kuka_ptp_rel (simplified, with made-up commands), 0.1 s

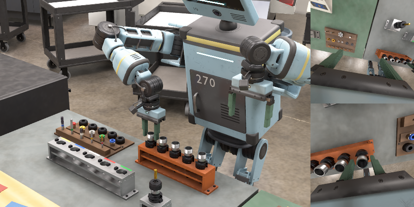R joints 118 32 -121 124 90 -64 88, 344 -131 133, 0 0 -100, 1 -100 0, 47. L joints 130 55 -96 90 -73 108 -143, 457 357 401, 0 0 -100, 0 -100 0, 110. Torso joints 503. Base. Camera 1644 998 1021, -70 -59 -40, -65 76 0

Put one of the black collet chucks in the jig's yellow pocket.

R: PTP_REL {A1 0.03, A2 -0.09, A3 -0.02, A4 0.04, A5 -0.08, A6 -0.04, A7 0.15}
R: GRIP(10.6)
